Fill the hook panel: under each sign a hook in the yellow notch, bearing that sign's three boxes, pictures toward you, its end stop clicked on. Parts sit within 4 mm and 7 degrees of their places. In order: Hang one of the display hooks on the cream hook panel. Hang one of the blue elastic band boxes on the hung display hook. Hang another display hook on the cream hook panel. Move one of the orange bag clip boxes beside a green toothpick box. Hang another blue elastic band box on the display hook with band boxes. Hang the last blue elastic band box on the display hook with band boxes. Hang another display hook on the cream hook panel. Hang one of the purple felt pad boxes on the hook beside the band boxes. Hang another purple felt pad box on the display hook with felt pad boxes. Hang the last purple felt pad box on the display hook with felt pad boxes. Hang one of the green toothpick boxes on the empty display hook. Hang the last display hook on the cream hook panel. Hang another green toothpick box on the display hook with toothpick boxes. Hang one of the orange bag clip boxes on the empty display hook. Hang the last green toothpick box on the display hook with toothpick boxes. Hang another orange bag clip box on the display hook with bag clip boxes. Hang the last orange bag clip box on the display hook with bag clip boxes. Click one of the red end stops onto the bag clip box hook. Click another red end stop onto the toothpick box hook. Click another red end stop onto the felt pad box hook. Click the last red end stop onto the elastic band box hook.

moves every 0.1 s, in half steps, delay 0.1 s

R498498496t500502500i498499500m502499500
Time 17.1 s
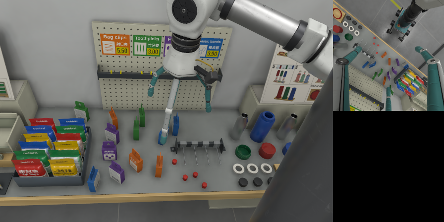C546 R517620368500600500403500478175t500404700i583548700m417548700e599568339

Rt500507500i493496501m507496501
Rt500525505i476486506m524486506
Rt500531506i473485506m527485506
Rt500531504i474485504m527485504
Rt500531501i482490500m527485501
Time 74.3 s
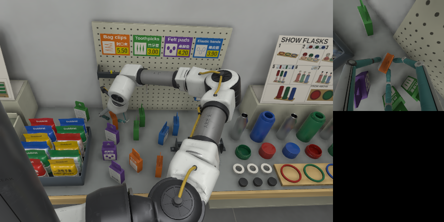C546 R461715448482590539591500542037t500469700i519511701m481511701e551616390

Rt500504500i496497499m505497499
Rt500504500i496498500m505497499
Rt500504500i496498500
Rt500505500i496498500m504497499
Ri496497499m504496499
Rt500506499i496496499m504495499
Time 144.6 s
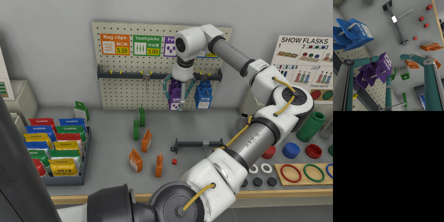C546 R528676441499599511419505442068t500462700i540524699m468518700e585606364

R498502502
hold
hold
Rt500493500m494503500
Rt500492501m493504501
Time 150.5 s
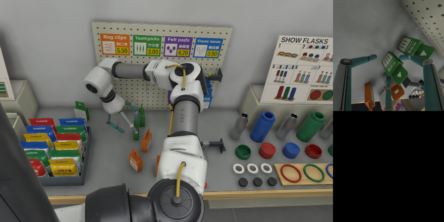C546 R482716434542591504590458509073t500453700i537521699m465520699e527617397

Ri495497500m504498500
Ri495497500m505497500
Ri495497500
Rm506498500
Rm507498500
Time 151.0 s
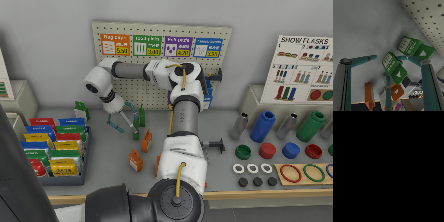C546 R482716434542591504590458509068t500453700i534518700m468517700e527617397

Rm508499499
Rm509499499
Rm509500499
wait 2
R498474498e504480498
R498448498e506470498
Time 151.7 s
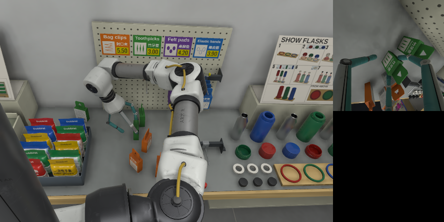C546 R482716434542591504590458509068t500453700i535518700m470519700e527617397

R498410498e510452495
R500390496
R500376498500494502500
R500380496498486504500
R502398494494464506500
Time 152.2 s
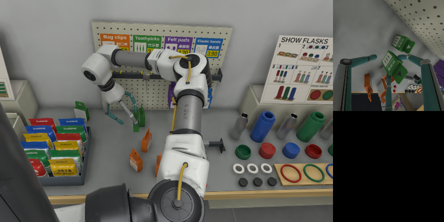C546 R482700434541591505590459510068t500453700i535517700m470518700e529607395

R506420494493442510500
R512440491491426513500
R517454489493420512500
R523464487497418510500
R529472486498418508500e594490461
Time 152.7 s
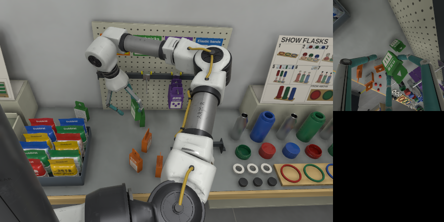C546 R483683434530594515582467547068t500453700i535517700m470518700e542599391

R535480484502418506500
R539486482504418504500
R541492482508416500500
R541492482510418497500
R541492482514422495500
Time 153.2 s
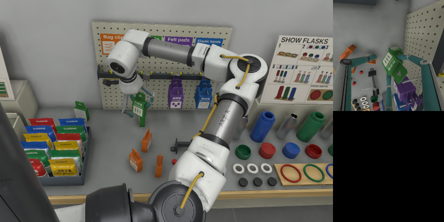C546 R489679432512595530541468585068t500453700i535517700m470518700e563598381

R541492482514432495500
R535494484512446495500
R527494488510462495500
R516496493
R506496496
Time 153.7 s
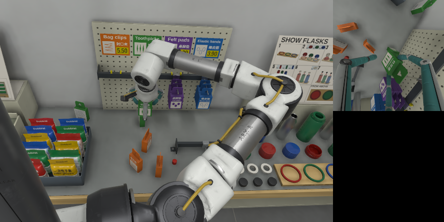C546 R497678430498591541498459591068t500453700i535517700m470518700e580603369

R500498496500498500500
hold
hold
hold
R496496508498502500500
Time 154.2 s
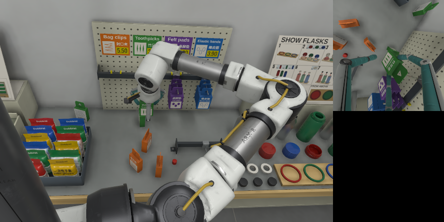C546 R498678430497591542494458591068t500453700i535517700m470518700e582603367

R497494518496504500500e490492507
R496494530496504500500
R496494540
R495494552
R494496564
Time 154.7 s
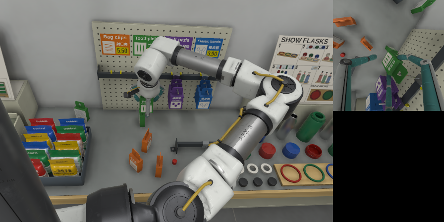C546 R497678435498592540496460592068t500453700i535517700m470518700e579602369

R492496575
R492496579
R494494566
R495496548
R497500526
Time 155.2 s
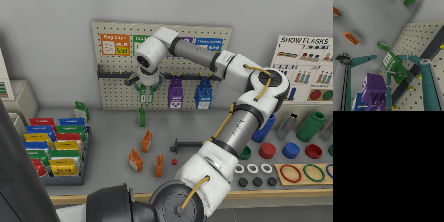C546 R496678450498592539496461592068t500453700i535517700m470518700e573602375

R499502510
R498504502
hold
hold
hold
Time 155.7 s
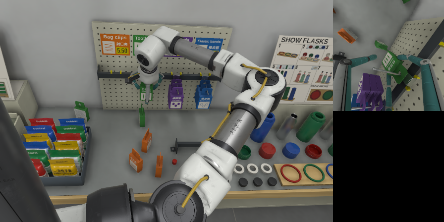C546 R496678453498592540496460592068t500453700i535517700m470518700e572603376

R498496496
hold
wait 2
R498496496
hold
hold
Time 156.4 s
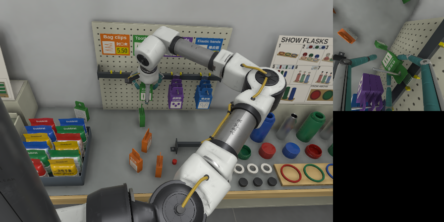C546 R496678453498592540496460592068t500453700i535517700m470518700e572603376

Ri507504501m493504501
hold
Ri507504501m493504501
Ri504503499m496502499
Ri502503499m497501499
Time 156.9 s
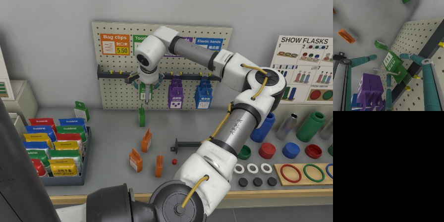C546 R496678453498592540496460592079t500453700i542522701m463523701e572603376

Ri502503499m497500499
Rm497500499
hold
hold
R500490470t500503500i497500500m503499500
R503482444t500508500i492497499m508496500e527492476
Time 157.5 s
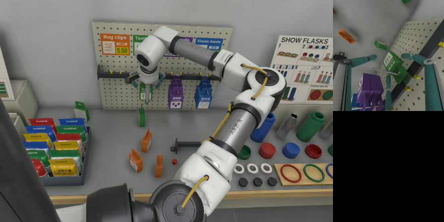C546 R496678453498592540496460592084t500453700i545525700m459523699e572603376

R507476415t500512500i490495500m510494500e540488464
R517476401t500512500i490494500m510494500
R533490406496500500500t500513500i490494500m510494500
R556506421t500511500i489494500m510494500
R581526445492500498500t500506500i489494500m505497500
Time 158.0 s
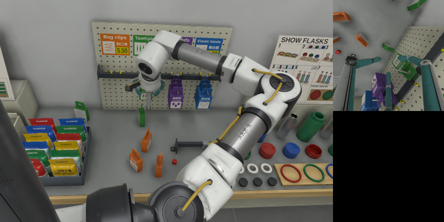C546 R499675438498592540496460591053t500470700i532518700m473516700e580601369

R602544464490500499500t500502500i495497500m504498500
R619558475486500499500t500501500m501500500
R629566481486498499500i498498500m501499500
R633568481484498497500
R635568480484498497500
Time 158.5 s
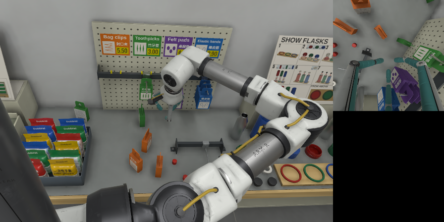C546 R520685429498594533496467594036t500477700i522513700m479512700e594611354

R635568480484498497500
R635568481486498499500
R629564479488500499500
R619560481490500499500
R593546485
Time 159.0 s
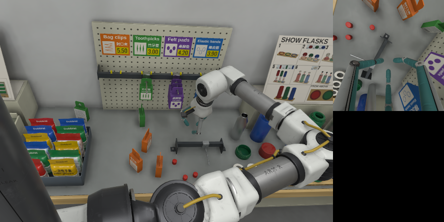C546 R549700425498597522494478597034t500477700i520511700m479512700e603619337

R567532488496500498500
R536516492
hold
hold
hold
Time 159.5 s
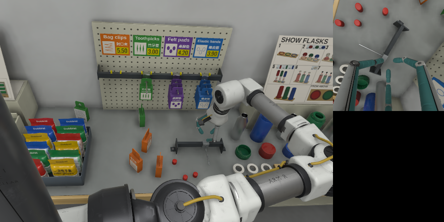C546 R563707422498598519494481598034t500477700i520511700m479512700e606621331

hold
Rt500495500i495497500m505498500
hold
Rt500495500i494497500m505497500
Rt500494500m504498500
hold
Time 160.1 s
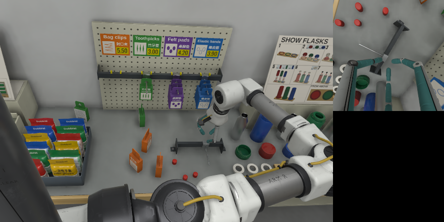C546 R563707422499598519494481598029t500471700i514508700m485509700e606621331

hold
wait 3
R498520498
R498544498
R500558498
R500554496500500498500
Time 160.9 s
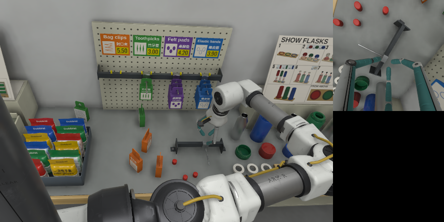C546 R563710422499598519494481598030t500467700i513508700m487508699e605622331

R500532496
R498514496
hold
hold
hold
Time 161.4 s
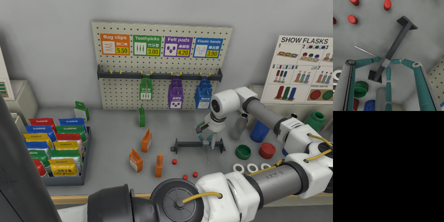C546 R564718422500598519494481598030t500467700i513508700m487508699e605622333

Rt500506500i495497500m504497500
hold
Rt500506500i495497500m504497500
Rt500506500i495497500m504497500
Rt500506500i495497500m504497500
Rt500506500i494496500m505497500
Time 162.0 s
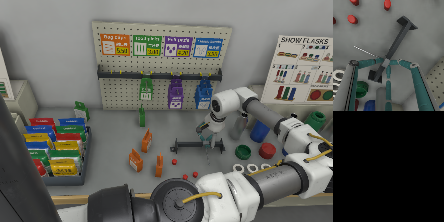C546 R563718422499598519494481598015t500476700i507505700m492505700e605622333

Rt500501499i496497499m505497499
Rt500505498i494496497m505497497
Rt500511497i488492494m511493495
Rt500516496i483489491m517490492
Ri482488491m517489492
Rt500515495
R498484498
R498464498
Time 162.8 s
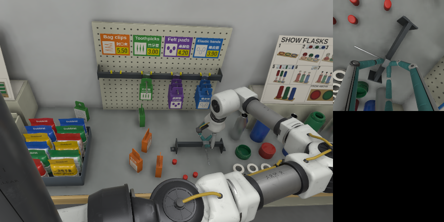C546 R563718422500598519494481598009t500478699i504504700m495504699e605622333

R496442498
R492428498
R480422503
R463420512
R437418518
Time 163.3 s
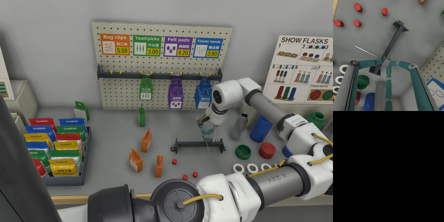C546 R562706423499598519494481598009t500478699i504504700m495504699e605621331

R411410523498500500500
R389410520
R372414511
R364424502498500500500
R357432494
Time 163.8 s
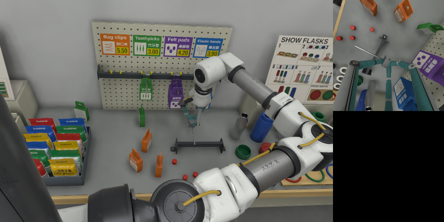C546 R541688427499598518494482598009t500478699i504504700m495504699e600617344

R355436490498500500500e440432579
R355440488e434424578
R357438488498500500500
R357440486496500500500
R357440494
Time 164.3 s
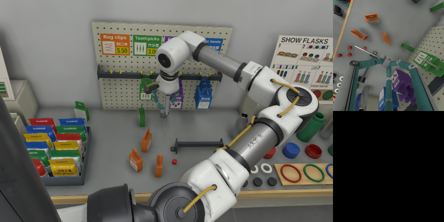C546 R511675425499599517494483598009t500478699i504504700m495504699e587604362

R356440506e400452576
R361442526498500500500e392454572
R369444549e384460569
R382448577498500500500e381472563
R397454600e381484557
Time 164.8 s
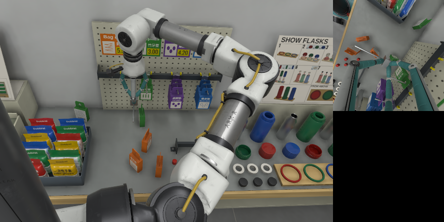C546 R482663431500599515494485599009t500478699i504504700m495504699e564594379

R414462613e385492548
R428468616e386498542
R444472601e402500532
R460478576502498502500
R477486547
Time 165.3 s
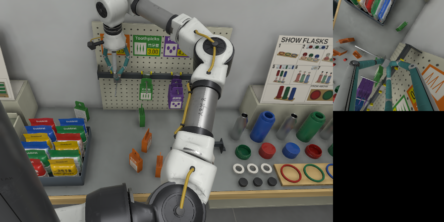C546 R465656454500599513494487599009t500478699i503504700m495504699e538591390

R489492523
R496494506502500500500
hold
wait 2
R498500504
R499502512
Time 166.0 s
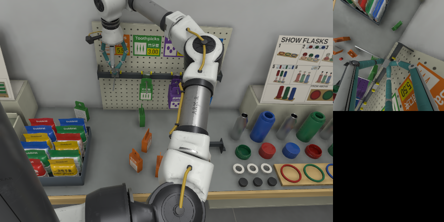C546 R464655458499599514493486599009t500478699i503504700m495504699e532591391

R499504518
R497504520
R497502518
R497500516
R497500512
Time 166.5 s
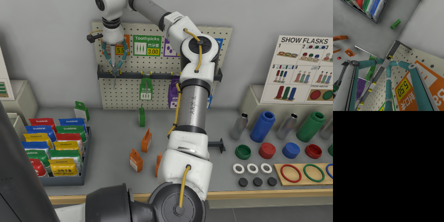C546 R464656462499599514493486599009t500478699i503504700m495504699e530592392

R498498508
R498498504
R498498500
R498502500
R498508498
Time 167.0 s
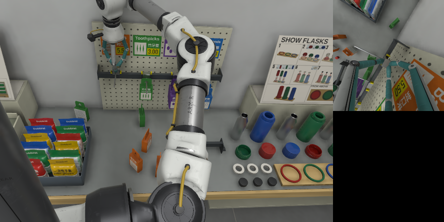C546 R464657464499599514493486599009t500478699i504504700m495504699e528593393

R498514498
R498518498
R500520496
R500520496
R500518496
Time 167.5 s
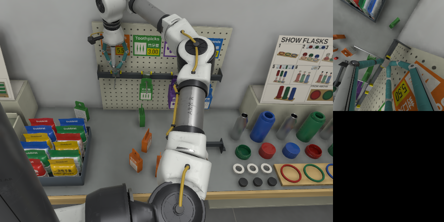C546 R463660465499599514493486599009t500478699i503503700m495504699e528594393

R498514496
R498508496
hold
hold
hold
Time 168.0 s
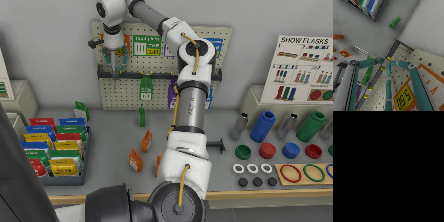C546 R463663464499599514493486599009t500478699i503504700m495504699e529596393

hold
hold
R500500498
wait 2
Rt500494500i504501499m496501499
Rt500495500
Rt500495500i504501499m495502500
R498498496t500494500i505501500m494503501
Rt500494500i505502500m494504501
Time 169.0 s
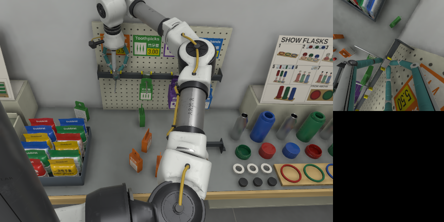C546 R464664465499599514493486599018t500473699i507505699m491505699e529596393

Rt500493501i506503501m494503501
Rt500495501i506504501m494503501
Ri506504501m494503501
Rt500499500i506504500m494503500
Rt500503500i506503500m495503500
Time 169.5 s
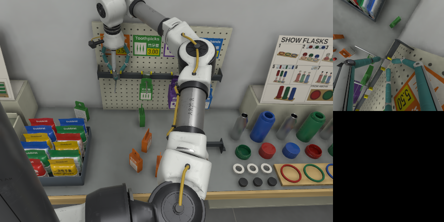C546 R464663464499599514493486599037t500466699i517510700m481511700e529596393

Rt500506500i506503501m495504500
Rt500507499i507504500m494504500
Rt500506499i506504500m494504500
Rt500501500i506504500m494503500
R498484496t500496501i505503500m495503500
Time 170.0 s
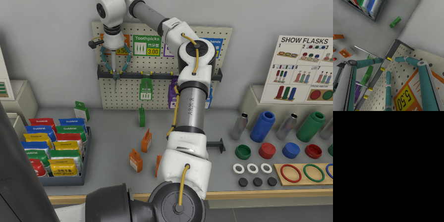C546 R464664464499599514493486599046t500474698i527515700m472516700e529596393

R498464496t500494501i505503500m495503500
R499448486i505503500m495503500
R500448470t500497500i505503500m495503500
R503456440502508496500i505503500m495502500
R503462408504522492500i505503500m495502500
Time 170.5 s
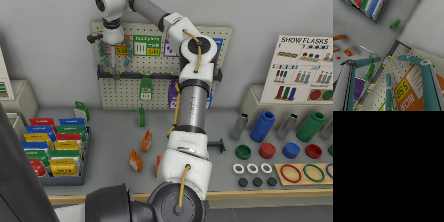C546 R464656462499599514493486599063t500467699i534520700m464521700e530593392

R502472384509540487500i505503499m496502499e533452476
R499484376515560483500e513446477
R497494380521574481500i502501500
R496500390525582479500
R492508398531582480500
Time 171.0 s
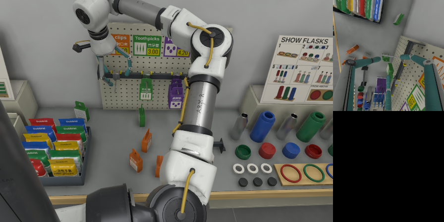C546 R465652439516596521527475593071t500467699i540524699m460523699e535583387

R489518408535582482500
R480538423541580484500
R469556446545578485500e392494506
R460576472549574487500e370514511
R456586496553572489500e362532512
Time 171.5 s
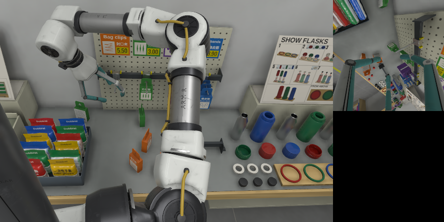C546 R463659424543585530567448553071t500467699i540524700m460523699e520576387

R459592522556568491500
R467594548560564491500
R474596574552552493500
R479596593538534496500
R487592597
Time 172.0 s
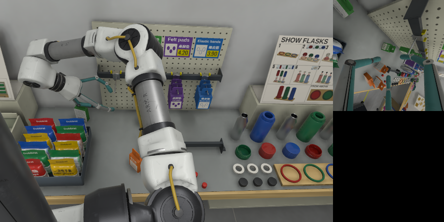C546 R457678433564568535574433495071t500467699i540524700m460523699e491587389

R499584590
R516578571
R537576552
R560576535
R579580524e553544523
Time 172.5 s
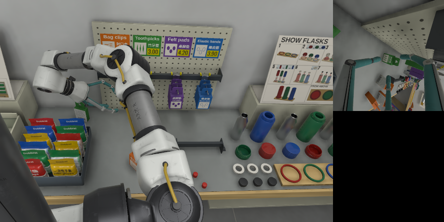C546 R460696449566566535573433488071t500467699i540524700m460523699e484604391

R579572516e563544523
R565558508e549538517
R540534504e531526510
R518516499502500500500e514518505
Re504510502
